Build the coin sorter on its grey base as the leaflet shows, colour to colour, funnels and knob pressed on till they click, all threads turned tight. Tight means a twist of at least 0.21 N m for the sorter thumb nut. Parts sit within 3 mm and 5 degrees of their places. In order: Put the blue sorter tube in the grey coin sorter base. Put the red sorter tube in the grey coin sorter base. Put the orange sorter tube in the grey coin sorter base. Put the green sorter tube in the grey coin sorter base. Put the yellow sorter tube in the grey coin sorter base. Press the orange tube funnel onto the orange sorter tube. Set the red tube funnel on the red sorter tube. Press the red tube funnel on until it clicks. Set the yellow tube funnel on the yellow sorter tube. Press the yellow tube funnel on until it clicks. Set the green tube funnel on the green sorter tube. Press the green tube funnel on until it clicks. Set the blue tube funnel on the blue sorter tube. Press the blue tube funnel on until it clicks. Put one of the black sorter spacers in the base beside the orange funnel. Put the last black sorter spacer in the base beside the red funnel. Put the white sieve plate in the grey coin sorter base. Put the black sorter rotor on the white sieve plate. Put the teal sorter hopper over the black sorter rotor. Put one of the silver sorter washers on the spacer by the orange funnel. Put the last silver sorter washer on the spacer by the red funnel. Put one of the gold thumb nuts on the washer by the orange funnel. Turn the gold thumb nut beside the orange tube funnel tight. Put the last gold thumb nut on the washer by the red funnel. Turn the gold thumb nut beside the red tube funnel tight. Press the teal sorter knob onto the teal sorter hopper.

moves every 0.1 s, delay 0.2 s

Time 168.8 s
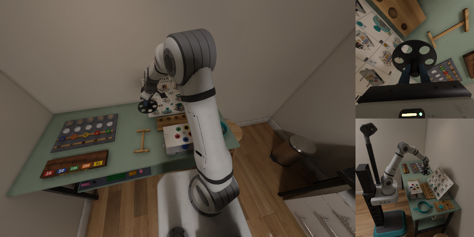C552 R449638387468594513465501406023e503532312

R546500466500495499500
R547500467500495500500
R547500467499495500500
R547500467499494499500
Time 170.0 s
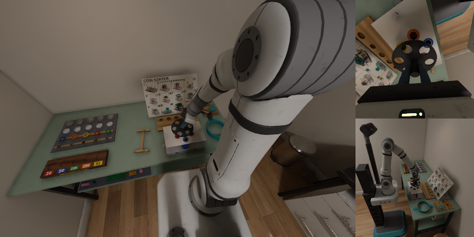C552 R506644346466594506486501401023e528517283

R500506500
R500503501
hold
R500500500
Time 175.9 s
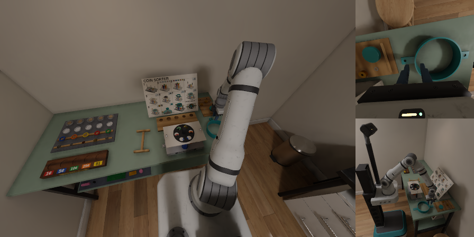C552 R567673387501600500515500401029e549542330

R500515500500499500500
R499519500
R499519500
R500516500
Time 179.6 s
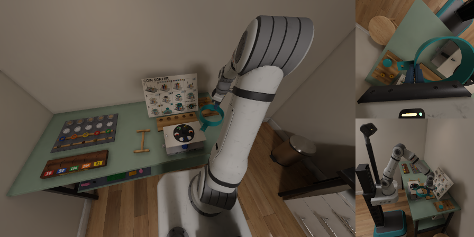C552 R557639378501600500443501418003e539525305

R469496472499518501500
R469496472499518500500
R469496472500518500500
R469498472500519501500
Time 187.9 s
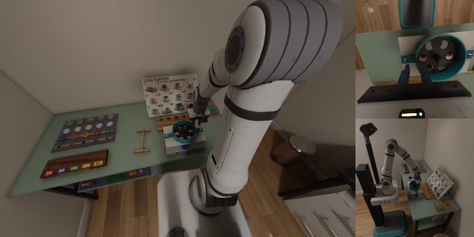C552 R526646353500600499403500477026e528519290

R521518549500494500500
R521520550500494500500
R521522550501493500500
R521522549501493499500
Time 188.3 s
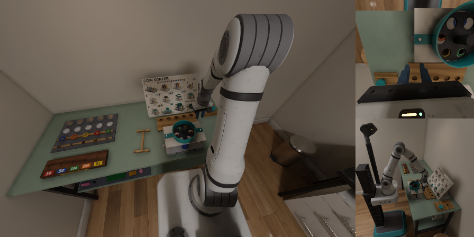C552 R534652372500600498405499468026e530524306

R521521549501494499500
R520521549501494500500
R520522550501493500500
R521522549501493500500
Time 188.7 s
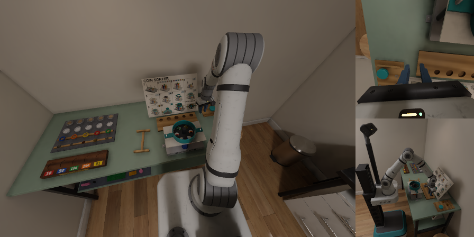C552 R544662396500600499409500458026e536539329

R520523548501493500500
R519525545501494500500
R514526536501495500500
R510525525501496500500
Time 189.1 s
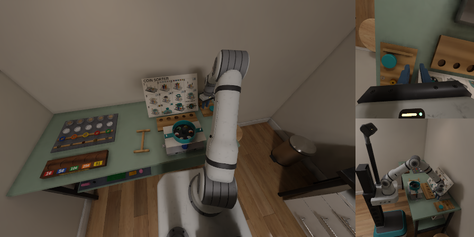C552 R552671413500600499413499450026e540551341

R506520514
R503514506500499499500
R500507501
hold
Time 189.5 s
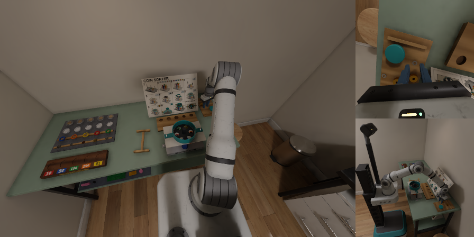C552 R556681423500600499416500446026e543566351

hold
hold
R500500500
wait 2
R500501500
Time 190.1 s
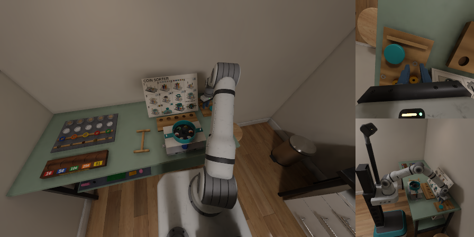C552 R556682423501600499416500446026e543566351

R500502499501499501500
R500504499
R500505499500500500500
R499506500
R499506500
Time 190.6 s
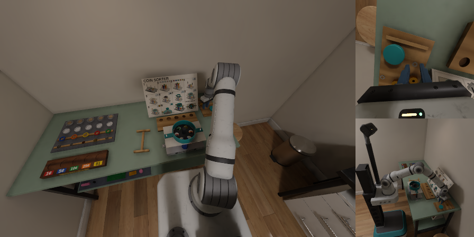C552 R556683423500600500416500445026e543566351

R500505500
R501504500
R500504500
R500504500
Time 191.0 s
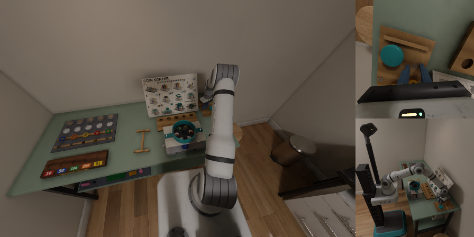C552 R556686423500600499416500445026e543568352

R500504500
R500503500
R500502500
R500500500
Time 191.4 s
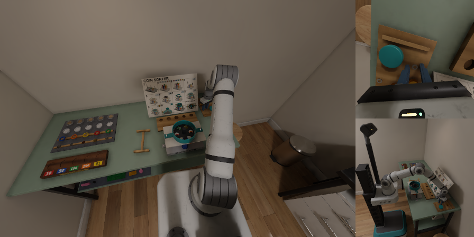C552 R556687423500600499416500445026e543569353

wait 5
R500500500500500500485
hold
hold
hold
hold
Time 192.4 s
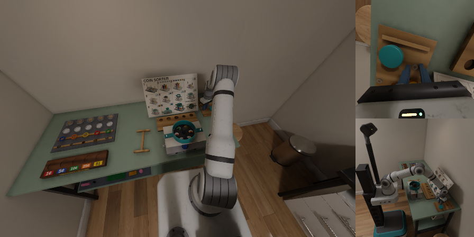C552 R556687423500600499416500445015e543569353

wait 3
R500494500
R500488498
R498479493
R496473486
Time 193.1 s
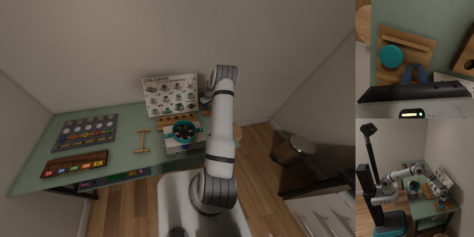C552 R556687423500600499416500445014e543569352

R492469473500501500500
R488469461
R486471453
R485475451
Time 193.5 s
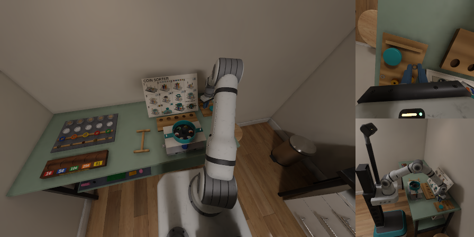C552 R554676417500600500416500446014e542558346

R484477450499501500500
R484477449
R485476449
R485476450
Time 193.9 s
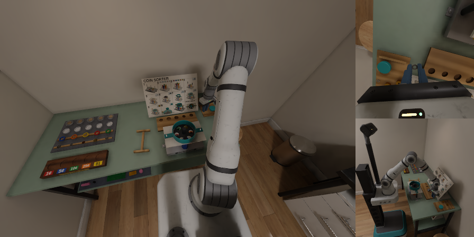C552 R547664394501600500415500447014e537537326

R485477450499501500500
R484478450
R485479451499501501500
R486483453
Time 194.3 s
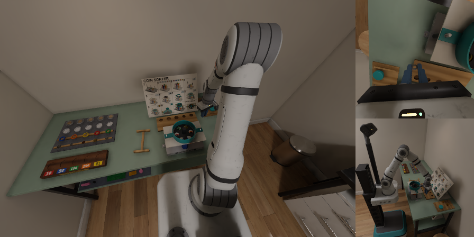C552 R540654372501600500415501448014e533525307

R488493461500501500500
R491504471
R495509484
R498509494
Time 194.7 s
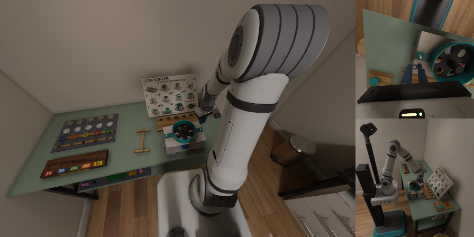C552 R535648356500600500414500448014e531520294

R500506499
R500503500
R500501500
hold
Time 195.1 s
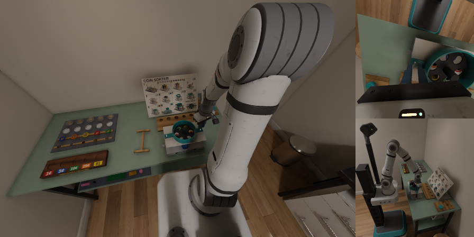C552 R534652351500600500414500449014e530520294

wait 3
R500501500
R500503501500500501500
R500504501
R500505500
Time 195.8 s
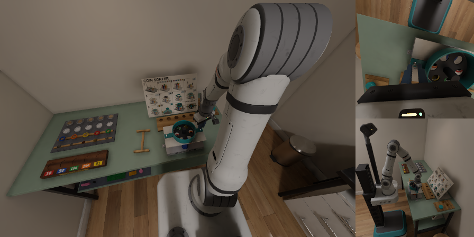C552 R533652351500600500414500449014e530520294

R500504500
R500504500
R500503500
R500503500
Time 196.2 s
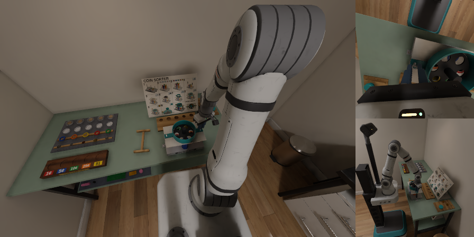C552 R533654351499600500414499449014e531521296

R500504500
R500506500
R500506500
R500505500
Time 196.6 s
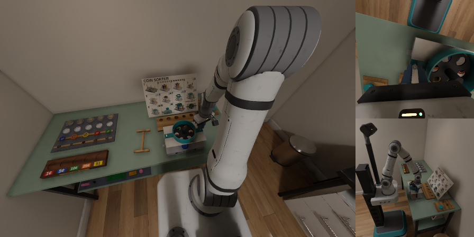C552 R533656351499600500414499449015e531521298

R500504500
R500504500
hold
hold
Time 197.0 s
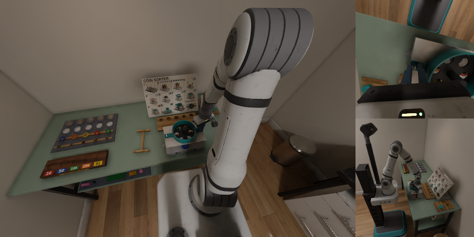C552 R533658351499600500414499449014e531522299

hold
R500500500500500500510
hold
hold
hold
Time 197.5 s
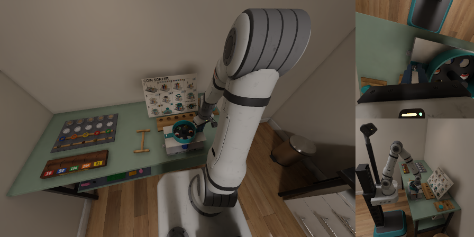C552 R533659351499600500414499449016e531522300

hold
hold
R500497500
R500493500
R501487501
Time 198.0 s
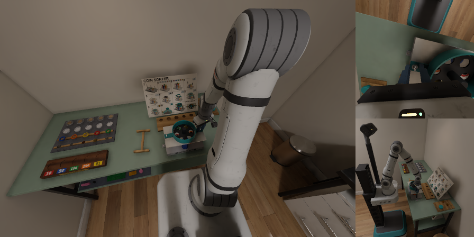C552 R533658351499600499414499449024e531522300

R501482502500501500500
R504482509500502500500
R509487521500502500500
R514497533500503500500
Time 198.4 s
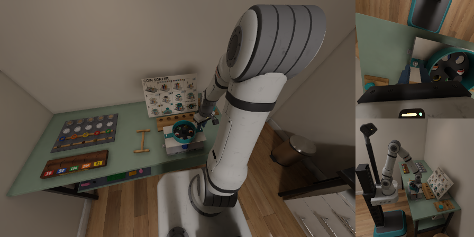C552 R534652353500600500414500450024e531520295

R518507542500504500500
R520514546500504500500
R520517547500504500500
R520517547500504499500
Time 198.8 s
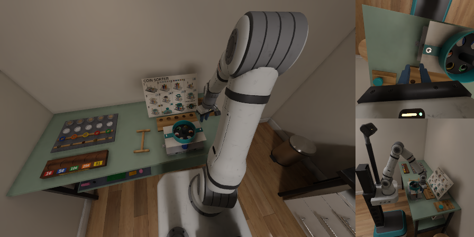C552 R541653369499600499411499454024e534525308

R520517547500504499500
R520517546501504500500
R519517547501505500500
R519517546501505500500
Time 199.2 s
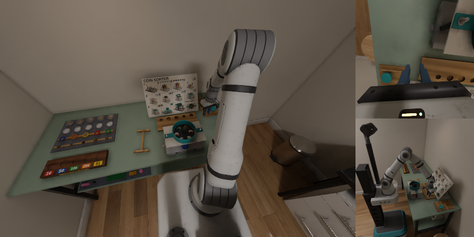C552 R550661389500600499409499460024e539536325

R520517547501504499500
R520517547500504499500
R519517546500504500500
R519517546501504500500
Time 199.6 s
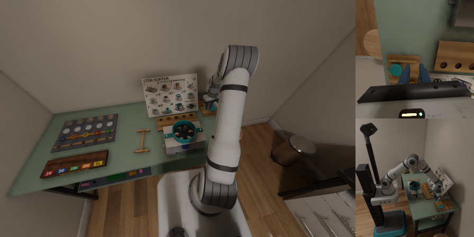C552 R558667407500600499406500465024e542546336

R520517546501504500500
R519516546501504500500
R519516545501505500500
R517514539500504499500
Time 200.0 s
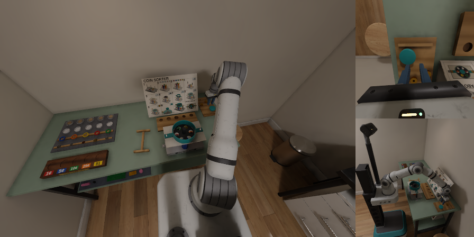C552 R567676429500600499404500472024e548569352

R514512532500503499500
R510508524
R506505516501501500500
R503502508
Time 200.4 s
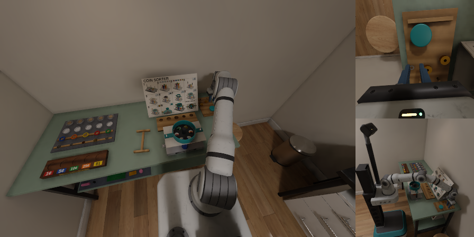C552 R573681442501600498403500476024e551586358

R501501503
hold
R500499500
hold
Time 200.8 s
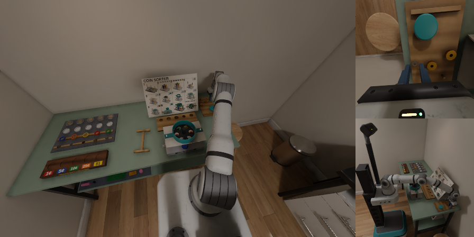C552 R574682445501600499403500477024e552594360

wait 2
R500501500
R500503500
R500504500
R500505500
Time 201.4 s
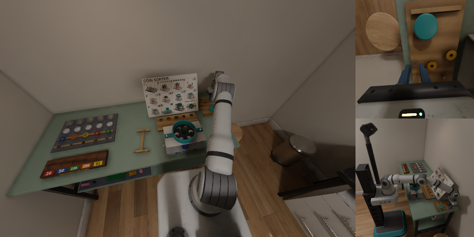C552 R574682445501600499403500477024e552594360

R500505500
R500506500
R500506500
R500505499
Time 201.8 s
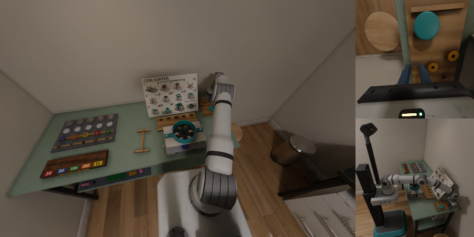C552 R574684446501600499403500477024e552596361

R500504499
R500504500
R500504500
R500503500
